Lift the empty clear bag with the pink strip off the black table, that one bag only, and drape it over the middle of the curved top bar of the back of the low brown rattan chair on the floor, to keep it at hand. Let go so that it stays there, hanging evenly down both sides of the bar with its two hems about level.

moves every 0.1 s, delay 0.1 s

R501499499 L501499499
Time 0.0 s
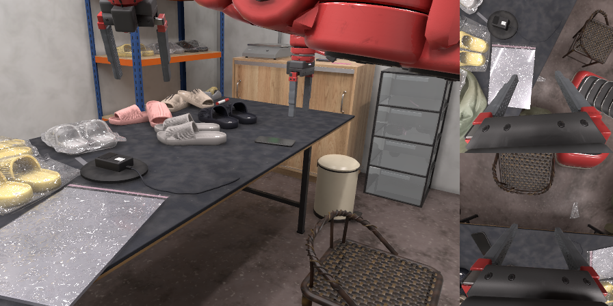C520 R551561509500600500442500419080e586498474 L461524424500591542600503493080e488477356

R498499499501498500500 L499497495500499500500
R494499499501496501500e498496503 L496494489500498500500
R487498499502491501500e496491502 L491490479500496500500
R479498500504487502500e494486504 L486486469500494500500
R472498500505483503500e491482503 L482483460500492500500
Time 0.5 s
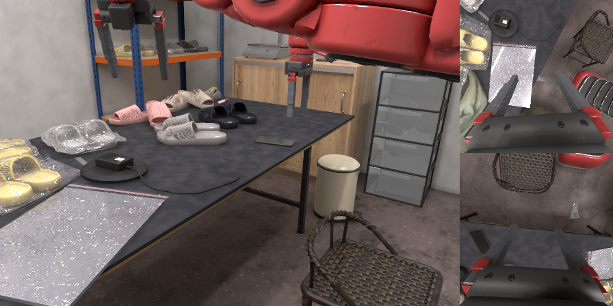C520 R549561509500600501445500416080e585497475 L460523422500591542600503495080e488477355

R467499500506480503500e487483502 L479480455500490500500
R465498500506478503500 L479479452500490500500
R463498500507477504500 L479479450500490499500e493484463
R462498500507477504500 L480479449500489499500
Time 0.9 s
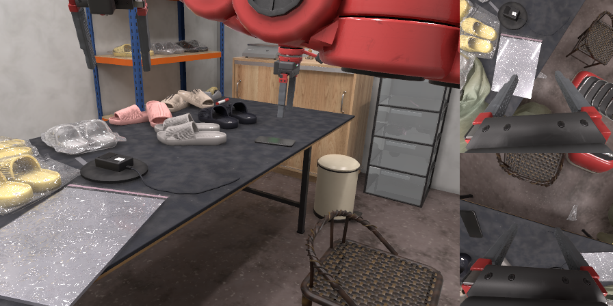C520 R540561509497600505463504407080e582492475 L454518409495591542600503504080e486477346

R461497499507477504500 L481477448500489500500
R461497498507477503500 L484477448500489500500
R461497498508476503500 L485477448500490500500
R462497497508476503500 L486478449500490499500
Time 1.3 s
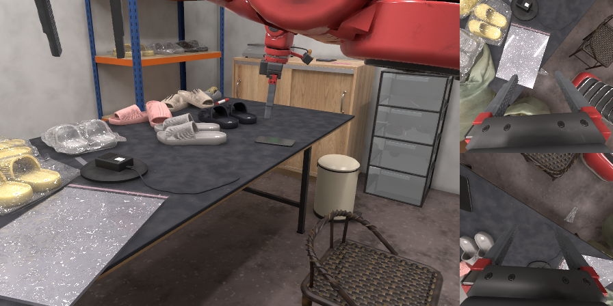C520 R528561509491599511487509401080e575490474 L448511393490590542599503516080e485473334

R462496496508476503500 L487479451499490499500
R461495495509477503500 L490481456499491500500
R461495494509477503500 L492484464500493500500
R461495493509477502500 L495489475500495500500
